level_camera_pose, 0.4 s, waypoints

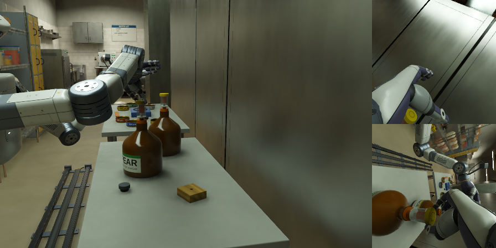R -182 174 1250, 41 83 38, -68 0 73, 26, tips 15 18 124, 15 73 125, 6 45 63, -10 42 56, -22 41 51. L -157 58 1502, 93 0 -36, -33 36 -87, 96, tips 15 12 123, 21 -106 124, 4 -106 125, -13 -107 122, -28 -104 102. Camera 479, 0 21 98, 100 0 0
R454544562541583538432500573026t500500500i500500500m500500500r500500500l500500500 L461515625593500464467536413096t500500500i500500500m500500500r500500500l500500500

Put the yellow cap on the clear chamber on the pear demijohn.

R454545562541583538432500573010t501510499i501490498
